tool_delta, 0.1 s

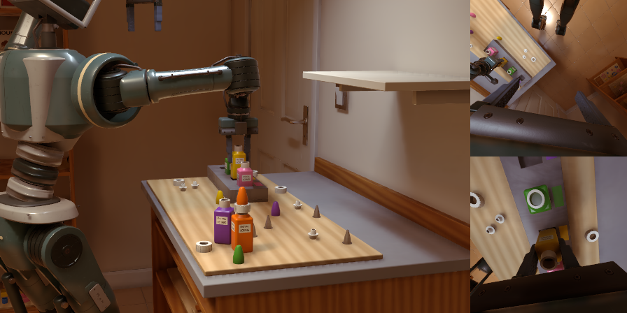R 10 345 1860, 0 100 1, 97 0 23, 39. L -279 -39 1989, 0 100 0, -77 0 64, 110. Base. Camera 1320, 0 18 98, 100 0 0

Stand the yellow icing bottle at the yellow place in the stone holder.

R500501505500500500496 L500500500 B500500500
